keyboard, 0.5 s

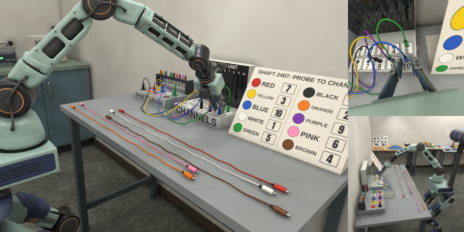R 194 316 1041, 38 77 52, 81 0 -59, 24. Base. Camera 402, 1 33 95, 100 -3 0

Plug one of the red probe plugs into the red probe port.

> a40 r64 s29 e4 j5
